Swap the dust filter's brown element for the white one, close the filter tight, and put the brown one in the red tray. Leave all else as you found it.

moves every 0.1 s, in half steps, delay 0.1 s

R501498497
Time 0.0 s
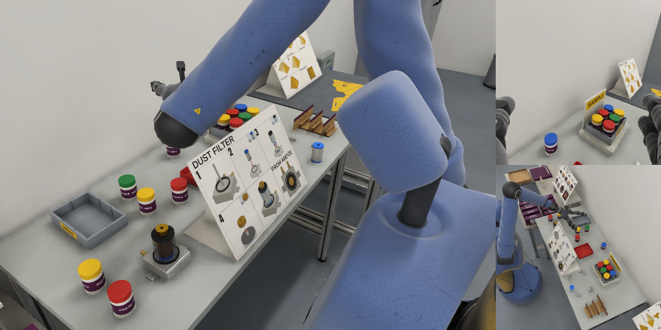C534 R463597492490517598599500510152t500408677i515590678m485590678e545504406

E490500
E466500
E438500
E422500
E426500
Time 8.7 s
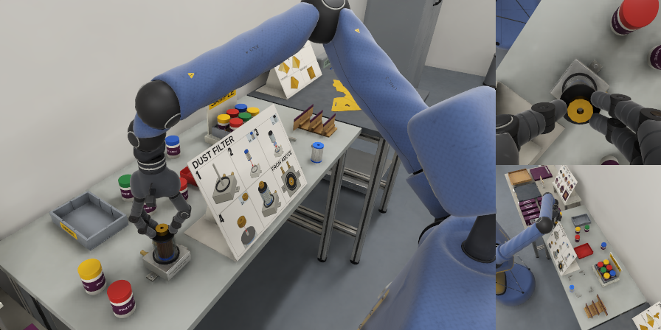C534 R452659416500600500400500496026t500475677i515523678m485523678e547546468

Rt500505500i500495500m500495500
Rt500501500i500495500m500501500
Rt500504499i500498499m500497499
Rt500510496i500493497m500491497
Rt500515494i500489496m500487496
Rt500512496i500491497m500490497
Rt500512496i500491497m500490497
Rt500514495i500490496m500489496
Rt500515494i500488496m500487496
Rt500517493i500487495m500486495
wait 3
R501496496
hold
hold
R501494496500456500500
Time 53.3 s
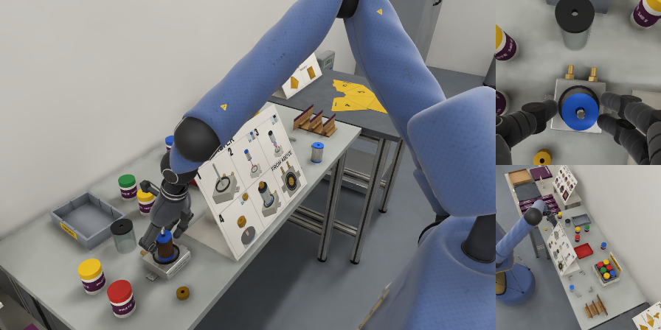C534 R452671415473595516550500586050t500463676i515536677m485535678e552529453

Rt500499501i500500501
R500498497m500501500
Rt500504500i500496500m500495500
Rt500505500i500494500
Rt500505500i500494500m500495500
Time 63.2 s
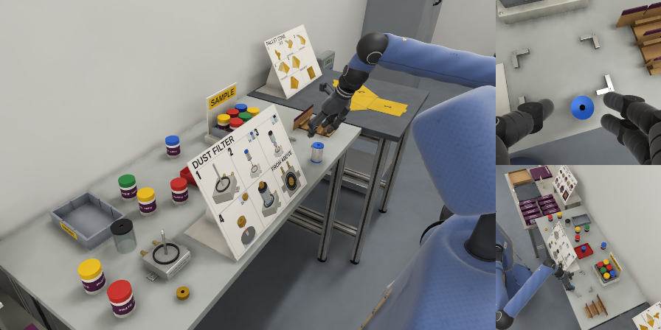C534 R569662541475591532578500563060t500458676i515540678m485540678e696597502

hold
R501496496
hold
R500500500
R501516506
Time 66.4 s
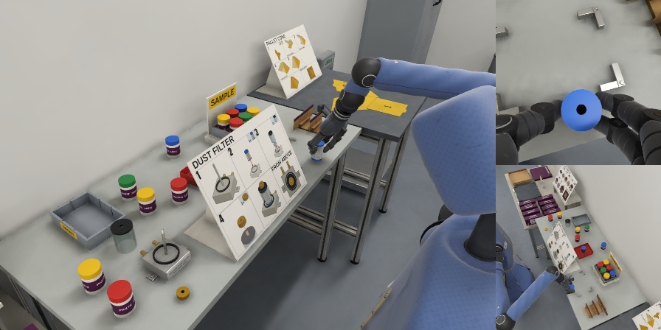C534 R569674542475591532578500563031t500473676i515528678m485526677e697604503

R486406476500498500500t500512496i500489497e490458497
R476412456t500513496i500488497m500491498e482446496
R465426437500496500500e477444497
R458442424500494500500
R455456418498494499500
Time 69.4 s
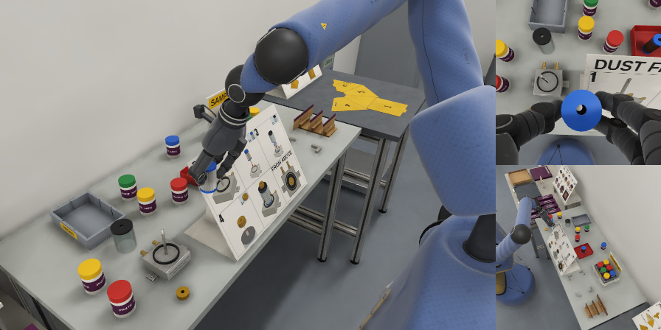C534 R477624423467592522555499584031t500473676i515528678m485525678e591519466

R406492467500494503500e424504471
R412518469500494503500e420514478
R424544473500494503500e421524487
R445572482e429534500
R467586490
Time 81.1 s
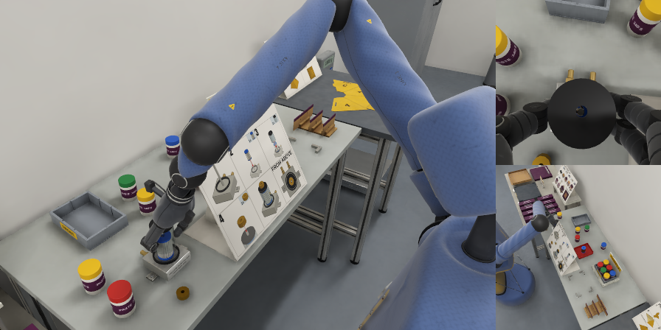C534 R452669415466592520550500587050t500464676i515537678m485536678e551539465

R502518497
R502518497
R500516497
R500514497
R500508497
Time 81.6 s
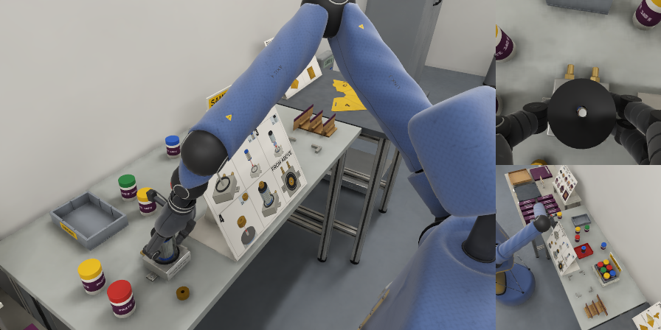C534 R452675415466592520550500587050t500464676i515537678m485536678e548542466

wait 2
Rt500509498i500493499m500493499
Rt500503500i500498500m500498500
Rt500499500i500501500m500501500
Rt500498500i500502500m500502500
Rt500497500i500503500m500503500
Rt500496500i500504500m500504500
Rt500495500i500504500m500504500
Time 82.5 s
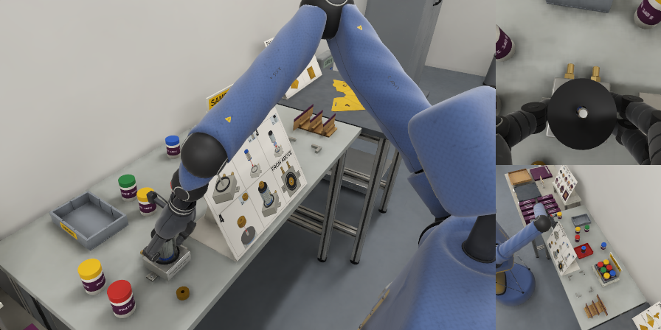C534 R452675415466592520550500587056t500461676i515540678m485539678e548542466

Rt500496500i500502500m500502500
Ri500501500m500501500
hold
R500494497t500504500i500496500m500496500
R500470497t500505500i500495500m500495500
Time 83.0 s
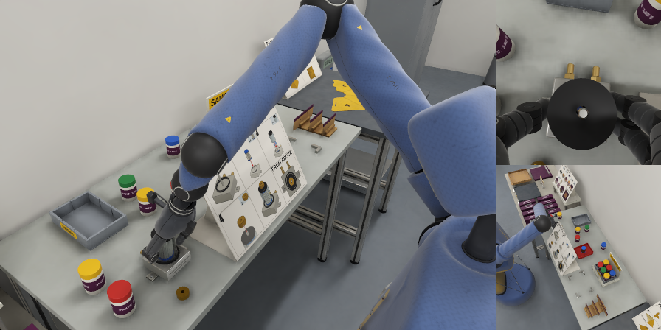C534 R452674415466592520550500587059t500459676i515540678m485540678e548542466

R501442498t500505500i500495500m500495500
R501416498t500501500i500499500m500499500e540460491
R502410494t500505499i500496499m500496499
R511442470492506491500t500510498i500492499m500492499
R522490449485512480500t500512497i500490498m500491498
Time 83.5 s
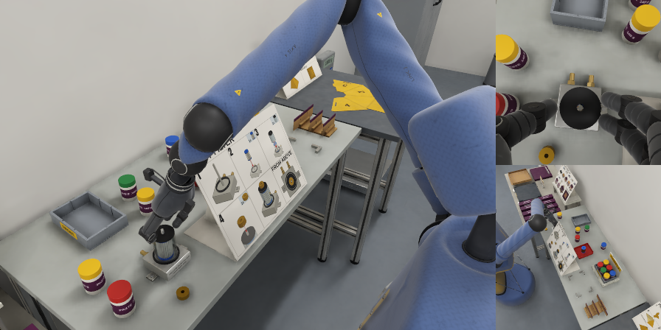C534 R454656412468593518551501586046t500466676i515534677m485534677e556533463

R528526438483514476500t500497501i500501501m500501501
R532546434481516475500
R534556430481516472500i500505501e447542499
R533566432481514472500i500503501e442552503
R525560446485512478500e449552506
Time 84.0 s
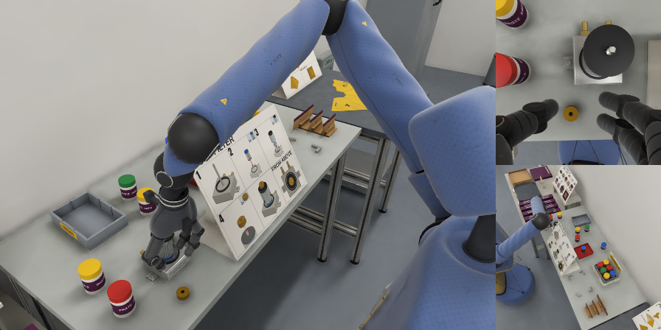C534 R463669395492600505563501577049t500463676i515535678m485535678e544542462

R518550464490508484500
R512528479495504491500
R505508491
hold
hold
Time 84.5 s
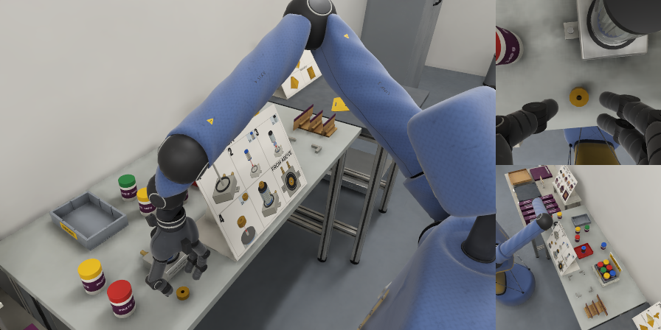C534 R466676390500600500566500575049t500463676i515535678m485535678e539548462

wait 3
R498500499
hold
R500498497
hold
hold
R501526496t500505500i500495500m500495500
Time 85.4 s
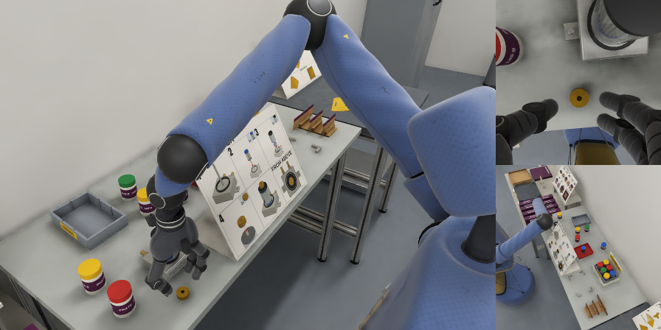C534 R466676390500600500566500575049t500463676i515535678m485535678e539548462

R499550494
R498552496t500505500i500495500m500495500
R498540496t500502500i500499500
R501520496t500507498i500494499m500494498
R502504497t500503499i500498499m500497499
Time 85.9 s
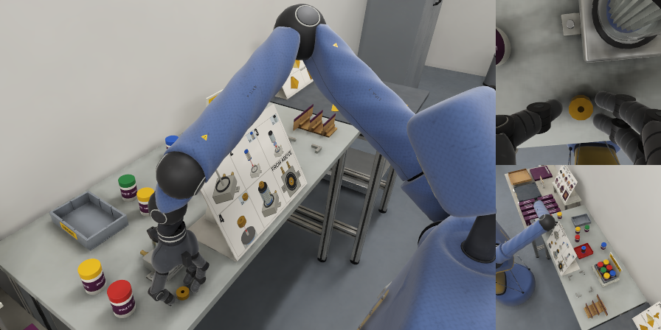C534 R466687390500600500566500575036t500470676i515529678m485528678e533555463

Rt500508498i500494499m500494499
Rt500501501i500498501m500498501
Rt500502501i500497501m500497501
Rt500501502i500497501m500497501
Rt500503501i500496500m500496500
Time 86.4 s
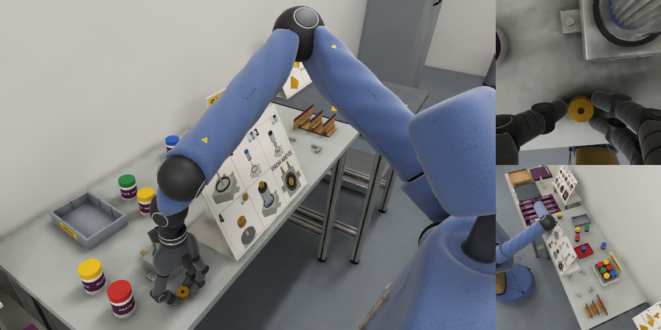C534 R466687390500600500566500575027t500475676i515525678m485524678e533555463

Rt500504500i500495500m500495500
Rt500505500i500495500m500495500
Rt500503499i500498499m500498499
Rt500509496i500494497m500494497
Rt500516493i500489495m500489495
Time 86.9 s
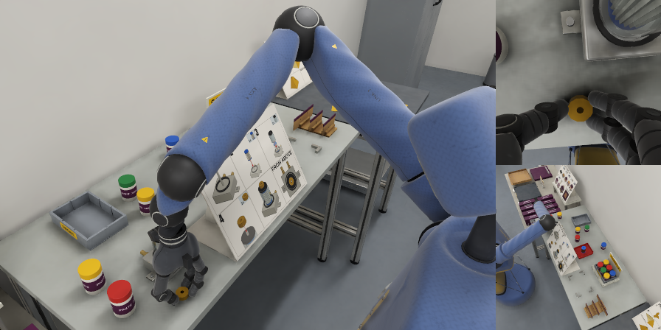C534 R466687390500600500566500575021t500477677i515521678m485520678e533555464

Rt500517493i500487495m500487495
Rm500488496
hold
hold
R500470497
R498440499500498500500
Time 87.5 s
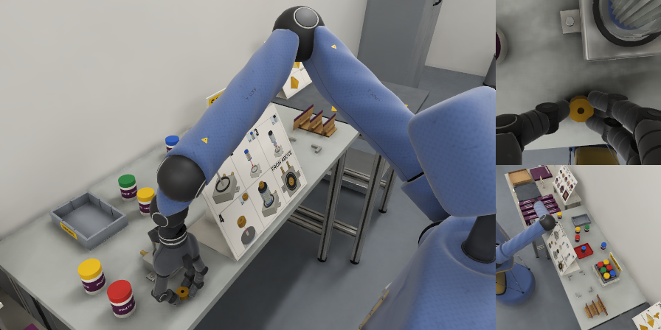C534 R466685390500600500566500575018t500479676i515521677m485519677e534553463

R498424506500486500500e535454494
R494424513500474500500e537452491
R491438518500468500500e533462493
R488456521500464500500e525472494
R488464521500464500500e521476493
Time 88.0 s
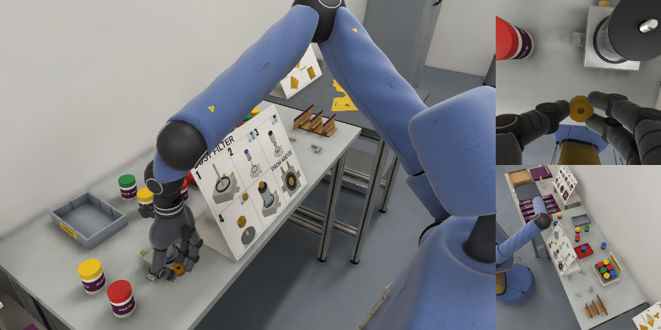C534 R463667395499600500543500590018t500479676i515521677m485519677e544542461

R490468520500464500500
R491470521501464498500
R491472521501464498500
R491474521500464500500
R491476521500464500500
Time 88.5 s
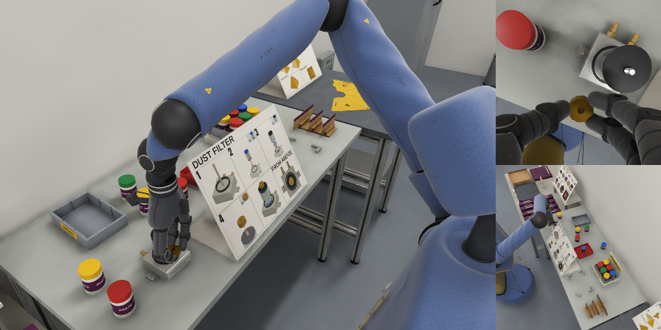C534 R461659401500600500509500600018t500479676i515521677m485519677e549536459

R491476521500464500500
R490476520502464501500
R490476520502464501500
R491480521500464500500e513482487
R490480523500464500500
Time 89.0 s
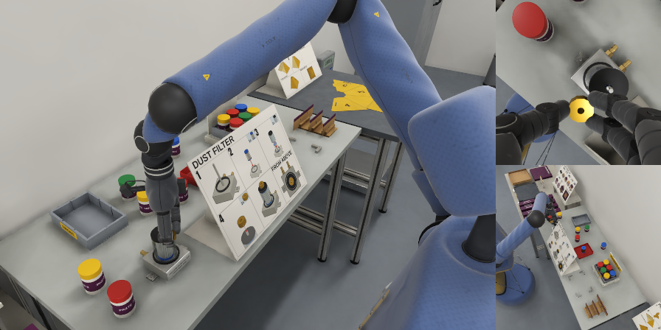C534 R458654407500600500478500597018t500479676i515521677m485519677e553531456

R491478521500464500500
R490478520500464500500
R491480521502464501500
R491482521502464501500
R491486521500464500500
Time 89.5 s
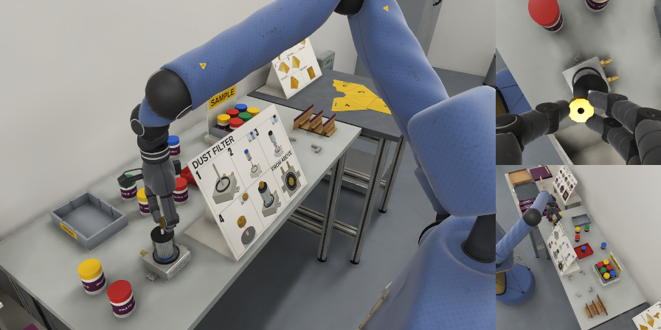C534 R455649415500600500442500582018t500479676i515521677m485519677e557526453

R492494517500470500500
R494500511500478500500
R496500505500488500500
R498498499502496501500
hold
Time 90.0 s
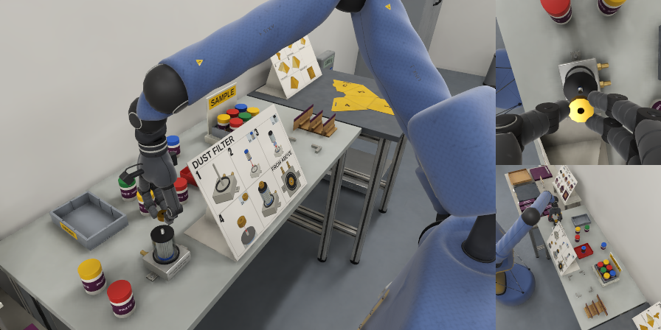C534 R454649417500600500431500572018t500479676i515521677m485520677e557525452

hold
hold
R493516489
R488532483
R490532487
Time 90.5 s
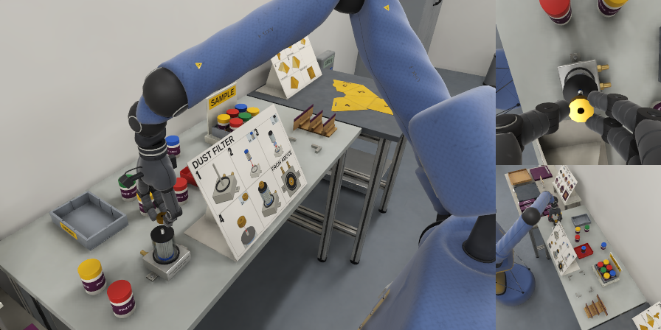C534 R453653416500600500431500573018t500479676i515521677m485520677e554527452

R495522493500500500500
R502516497
R502512497
R500508497
R500502497
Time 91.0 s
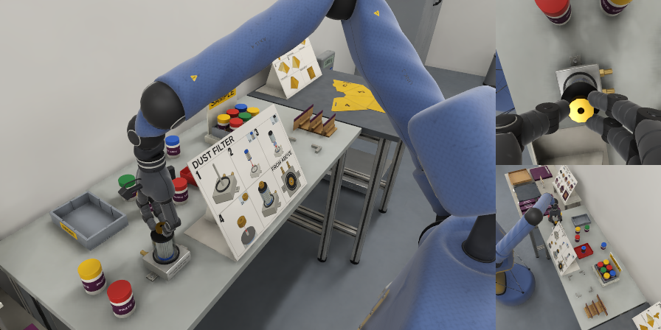C534 R452658415500600500431500573018t500479676i515520677m485519677e552529453

hold
hold
R500500497
R500502497500506500500
R498502496500540500500
R497502495500578500500
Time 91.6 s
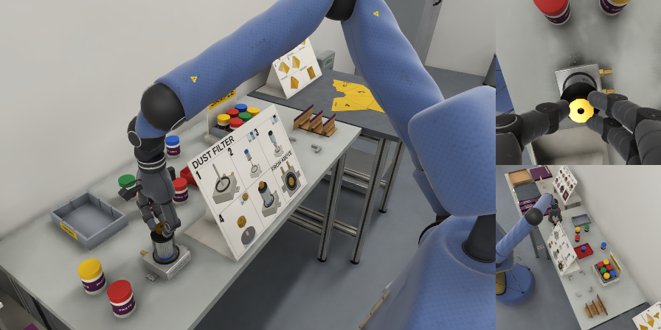C534 R452658415499600500441500581018t500479676i515520677m485519677e551531454

R498502496498596499500e486532530
R498502496498600499500
R497502498500600500500
R497502498500598500500
R497502498501598498500
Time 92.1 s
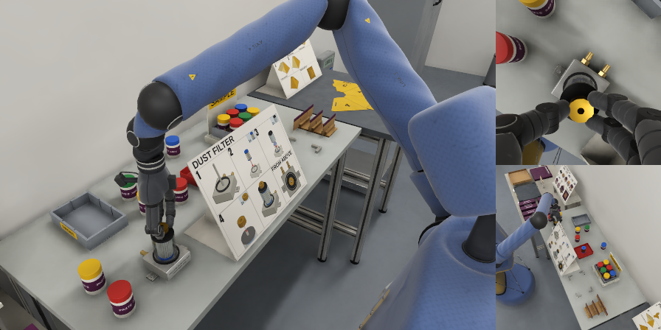C534 R452658415499600500530500595018t500479676i515520677m485519677e549539463

R498502499501600498500
R498502499500600500500e487534526
R500502500500598500500
R500502500500600500500
R500502500500600500500e487534523
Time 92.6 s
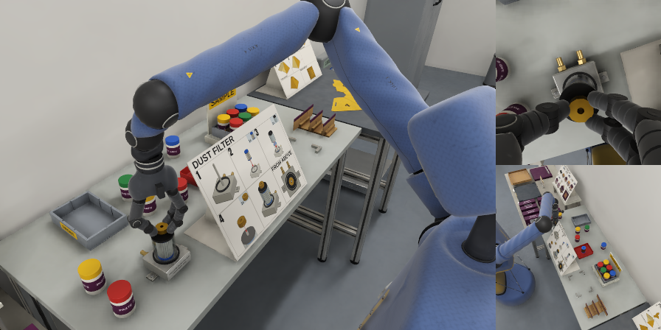C534 R451658415499600500591500541018t500479676i515520677m485519677e546547469

R501502498500600500500
R501502498500598500500
R501502498500598497500e489532517
R501502498500598497500
R504502498501596498500
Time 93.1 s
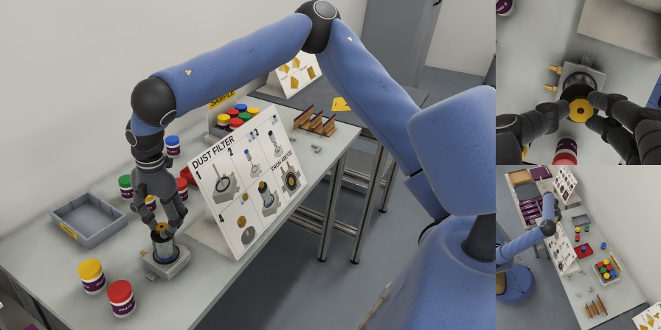C534 R451658416500600500586500450018t500479676i515520677m485519677e543555474

R504502498501594498500e490528515
R504504498500592500500
R504502495500588500500e500500500
R504502495501590498500e502488491
R504502495501594498500
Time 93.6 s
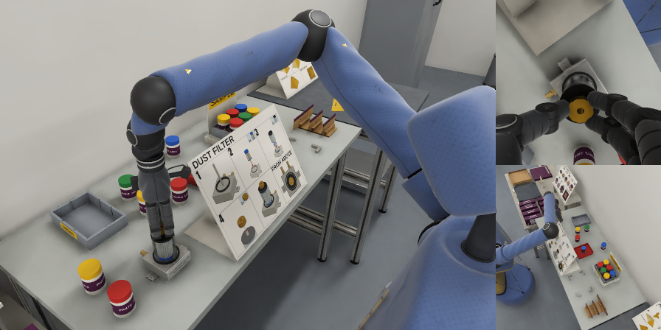C534 R452658416500600500517500401018t500479676i515520677m485519677e543557475

R504502495500592500500e494516508
R504502495500588500500e501492496
R504502495500588500500e500496497
R502502494498588499500
R502502494498588499500e495510503
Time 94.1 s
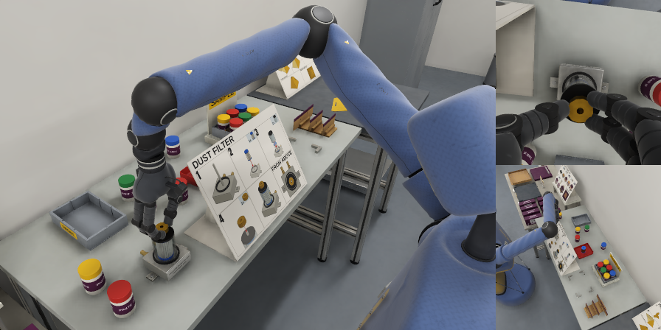C534 R452658416500600500430500429018t500478676i515520677m485519677e543558477

R502502494501590498500e501490493
R502502494501592498500
R502502494500592500500e494522511
R502502494500590500500
R501504493500588500500t500514495i500490497e497502500
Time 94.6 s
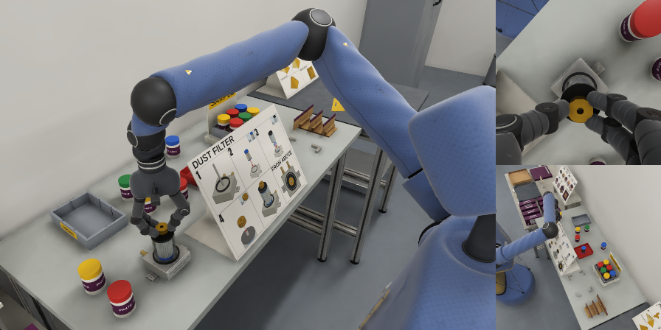C534 R452658416500600500400500499018t500479676i515520677m485519677e542560477

R499504494498558499500t500506498i500495499m500495499e506476487
R499502494500518500500t500499500i500501500m500501500e508472483
R501502496500474500500t500498500i500502500m500502500e510466480
R501502496500438500500t500497500i500503500m500503500e510466480
R501500498500418500500t500497500i500504500m500503500
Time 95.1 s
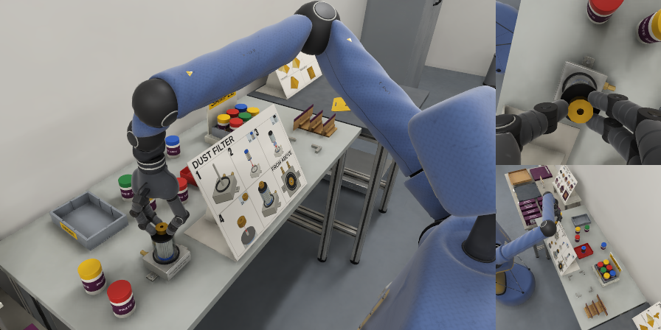C534 R452659416500600500401500517023t500476676i515522677m485521677e545551472

R501498498500410500500t500497500i500503500m500503500e510476485
R501498498500406500500
R500496500500402500500i500501500m500503500e508474481
R498498499500402500500t500499500i500502500
R498498499499408502500t500499500m500502500
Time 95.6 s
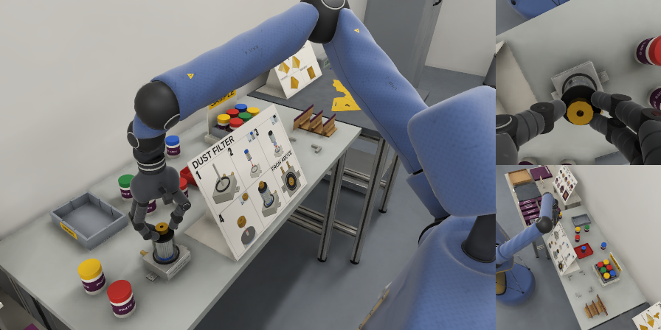C534 R452659416500600500425501434030t500473676i515525677m485526678e547543466

R498498499500414500500t500499500
R498496499500416500500i500501501
R498496496500410500500
R498498496500404500500t500499500m500501500
R500498497500402500500e507474472
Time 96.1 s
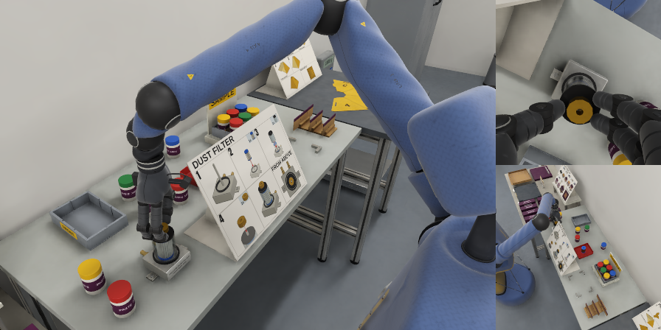C534 R452659416500600500503500400033t500472676i515527678m485527678e549538461

R500496497499402502500
R500496497499404502500e506472469
R498498496500404500500
R498498496502400501500
R498498496500398503500e507474465
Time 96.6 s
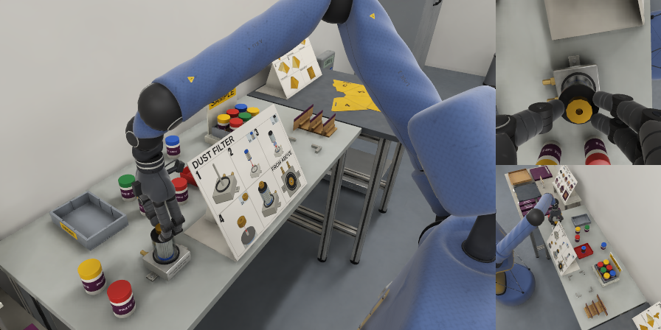C534 R451659416501600500583500444034t500471676i515527678m485528678e551529451

R500496497499400502500
R501496496500398500500e504474460
R501496496500398500500
R499496494499400502500e505476458
R501498496499398502500
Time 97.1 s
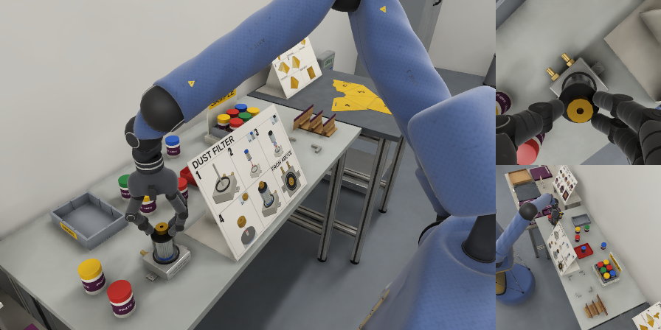C534 R451659415500600500588500547034t500471676i515527678m485528678e553521439

R502496497499398502500
R502498497500398500500
R502498497502398501500e500478449
R502498494499398502500
R501496496499398502500e498484450
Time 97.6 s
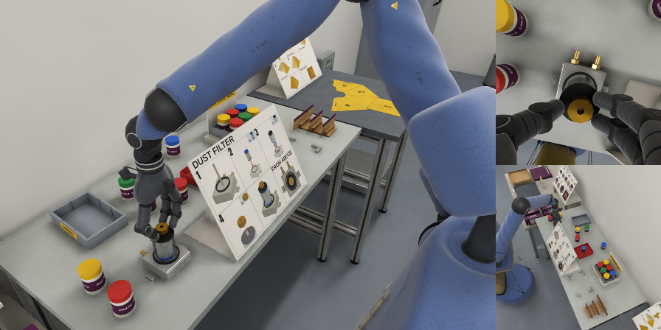C534 R452658415500600500519500598034t500471676i515527678m485528678e554515426

R501496498500398500500t500504501i500495500m500496501
R501496498500398500500
R501498498499406502500t500505500i500494500m500495500
R503498500500442500500t500506500i500494500m500494500
R501498498500480500500t500506500i500494500m500499500
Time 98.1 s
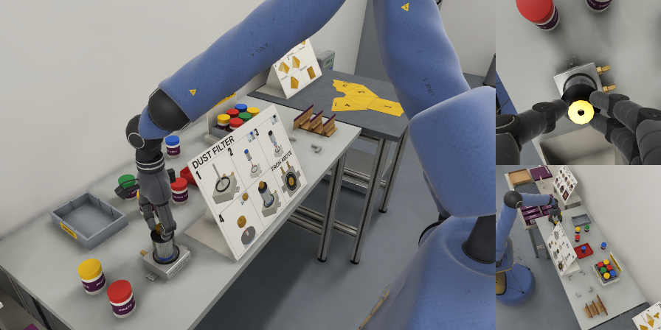C534 R452658415500600500432500573023t500477677i515521679m485524679e554511413

Rt500502500i500499500
Rt500506497i500494497m500493497
R501500496500508500500t500512495i500490496m500488496
R500498497500544500500t500512495e497512539
R500498497500584500500t500513495i500489496m500488496
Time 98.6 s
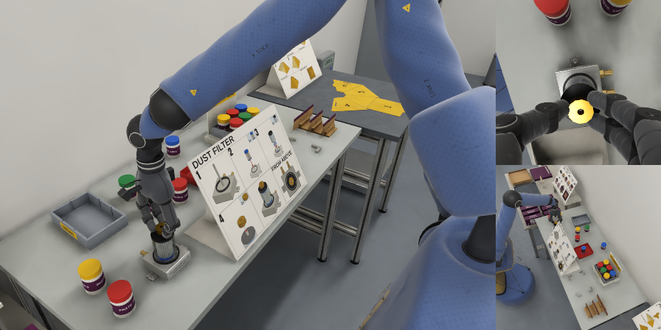C534 R452658415500600500436500577020t500479676i515520678m485522678e554512416

R500498497500600500500t500514495i500488496m500487496
R500498497501602498500t500516493i500487495m500486495
R500498497501602498500
R500498497500604500500e493522551
R500498497500604500500m500487496
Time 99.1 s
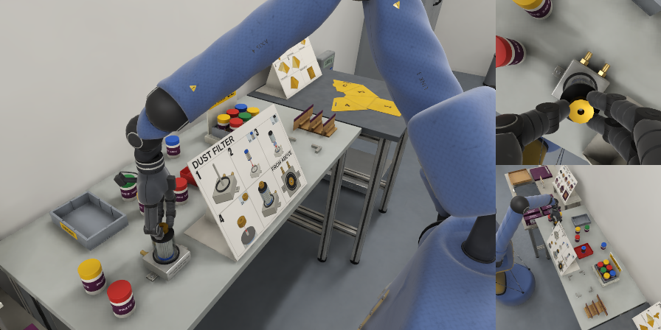C534 R452659415500600499535501594018t500479676i515519678m485521678e554517432

R500498497501604498500
R501498498501602498500
R501498498501602498500e491530547
R501498498500602500500
R502498497500604500500e489530543
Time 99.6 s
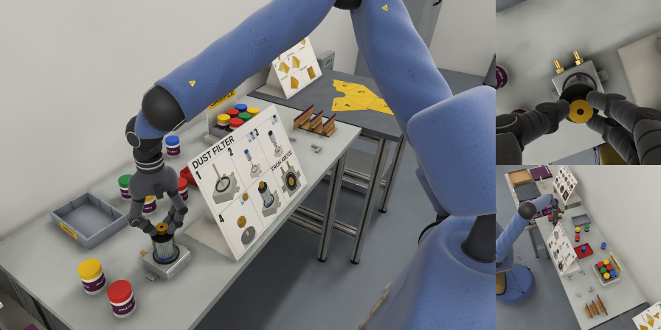C534 R451658416500600500595500532018t500479676i515519678m485520678e553524445

R502498497501604498500
R502498497501602498500
R502498497500602500500e487534539
R502498497500600500500
R502498497500598497500
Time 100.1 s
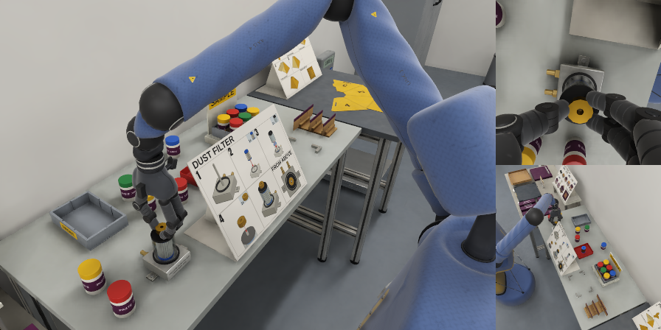C534 R452658416499600500578501438018t500478676i515519677m485520678e551532457

R501498496500596497500e486534530
R502498497501598498500
R502498497501598498500e489532527
R501498496500598500500
R501498496500598500500e489532527
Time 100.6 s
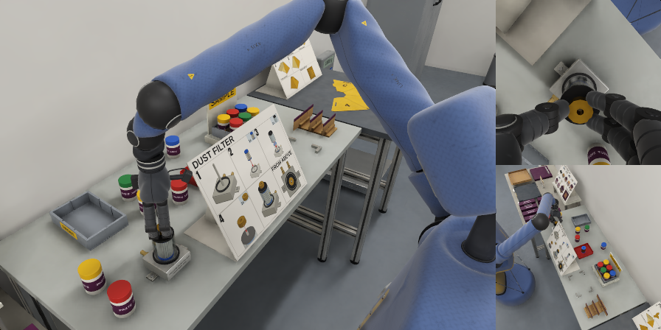C534 R452658416500600500496500400018t500479676i515519677m485520678e548541465

R502498497501598498500
R501498496501598498500
R501498496500598500500e490532523
R501500496500596500500
R501498496501594498500e488530516
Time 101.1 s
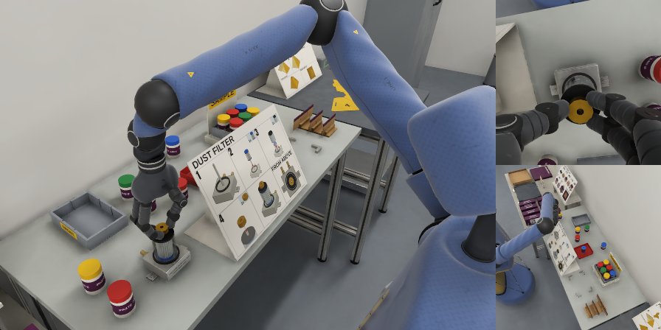C534 R452658416500600500416500445018t500479676i515519677m485520678e546549471

R501498496500592497500
R501500496500594500500e489528517
R501498496500592500500t500515494i500489496m500489496
R501498496500562500500t500507498i500495499m500495499e493512505
R500498497500520500500t500499500i500501500m500500501e502490491
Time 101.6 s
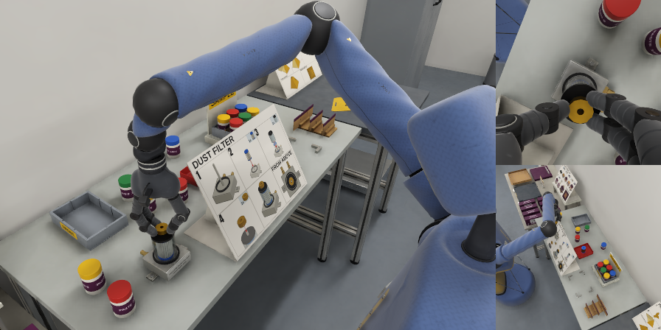C534 R452659415500600500404500528018t500479676i515519678m485520678e544555475

R501498498500474500500t500498500i500502500m500502500e510468477
R501500498500438500500t500497500i500503500m500503500
R501498498500418500500t500497500i500503500m500504500e508472481
R498498499500408500500t500495500i500505499m500505499
R500498497500404500500i500505499e506474479
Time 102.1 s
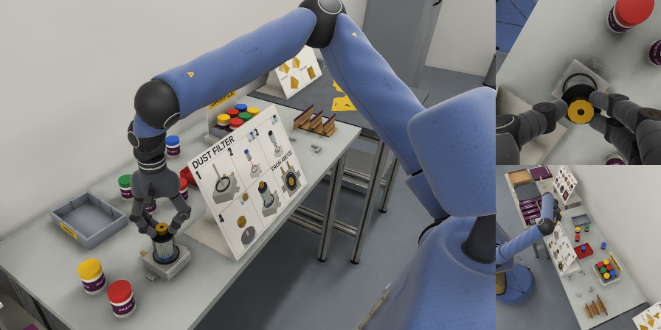C534 R452659416500600500401500484028t500474676i515524678m485525679e547546469

R501498498500410500500i500504500
R500496500500416500500i500501500m500501500
R498498499500414500500
R498498499500408500500
R498498499499404502500
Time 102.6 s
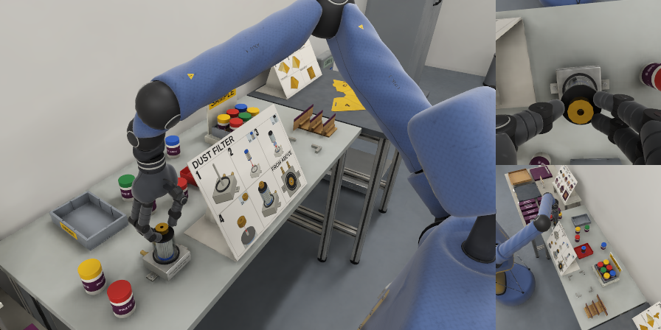C534 R452659416500600500449500414034t500471676i515528677m485528678e548540463

R498498496499402502500
R500498497500402500500e504472472
R498496496502404501500
R498496496502404501500e506472469
R500498497500402500500
